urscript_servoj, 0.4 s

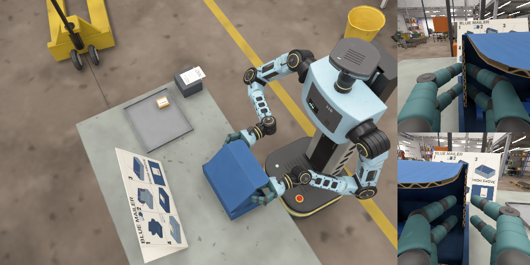R joints 30 35 -65 125 -41 -70 163, 525 -74 139, 100 7 -2, 8 -100 6, 20, tips 19 -18 131, 19 18 131, -19 18 131, -19 -18 131. L joints -6 19 -20 130 -31 -38 130, 538 162 142, 100 -6 -1, -6 -100 -4, 0, tips 18 7 129, 19 -7 131, -19 -7 130, -19 7 130. Torso joints 609. Base. Camera 865 522 1530, -17 -46 -87, -89 45 -7
servoj([0.5252, 0.6155, -1.1283, 2.1897, -0.7180, -1.2219, 2.8390]) # right
rq_move(210) # right
set_thumb([0.019, -0.018, 0.131]) # right
set_index([0.019, 0.018, 0.131]) # right
set_middle([-0.019, 0.018, 0.131]) # right
set_ring([-0.019, -0.018, 0.131]) # right
servoj([-0.1025, 0.3301, -0.3567, 2.2678, -0.5471, -0.6582, 2.2640]) # left
rq_move(255) # left
set_thumb([0.018, 0.007, 0.129]) # left
set_index([0.019, -0.007, 0.131]) # left
set_middle([-0.019, -0.007, 0.130]) # left
set_ring([-0.019, 0.007, 0.130]) # left
set_torso([0.609])
set_base([0.000, 0.000, 0.0000])

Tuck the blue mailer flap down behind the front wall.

servoj([0.4394, 0.6532, -1.2039, 2.3113, -0.8496, -1.2524, 2.5132]) # right
servoj([-0.0960, 0.3366, -0.3600, 2.2520, -0.5475, -0.6591, 2.2557]) # left
set_thumb([0.018, 0.002, 0.128]) # left
set_index([0.019, 0.019, 0.114]) # left
set_middle([-0.019, 0.002, 0.126]) # left
set_ring([-0.019, -0.017, 0.115]) # left
set_torso([0.610])
set_base([0.000, 0.000, -0.0001])
